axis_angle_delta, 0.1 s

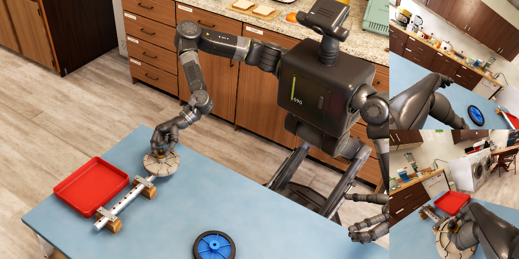R 596 -222 960, 65 44 -62, 56 -83 0, 9, tips 16 33 123, 15 70 124, 7 44 63, -10 42 57, -22 41 51. L 467 370 1075, 55 -76 -35, -83 -55 -10, 96, tips 15 12 123, 21 -106 124, 4 -106 125, -13 -107 122, -28 -104 102. Base. Camera 1184 543 1899, -52 -54 -66, -72 70 0

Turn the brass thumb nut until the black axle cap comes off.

right position: 0.1 -0.5 0.1; rotation: 0.01 -0.02 1.00 9.5; gripper: 0.0; thumb: 0.8 4.7 -3.1; index: 1.3 -5.7 -3.8; middle: 0.0 0.0 0.0; ring: 0.0 0.1 -0.1; little: 0.0 0.1 -0.1
left position: 0.0 -0.1 -0.1; rotation: 0.98 0.19 0.08 0.1
base: 0.0 0.0 0.0
